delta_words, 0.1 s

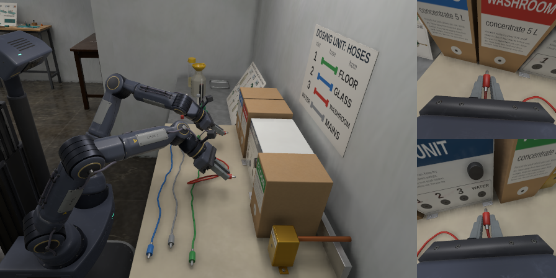R 87 606 798, 76 64 -12, -15 0 -99, 16. L 83 607 1111, 76 63 17, 21 1 -98, 16. Base. Camera 1537, 2 50 86, 100 -4 0

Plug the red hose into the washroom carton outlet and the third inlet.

R right 17 down 13 away 34 ccw 8 close 16 L right 12 down 14 near 15 cw 8 close 16 B500500500
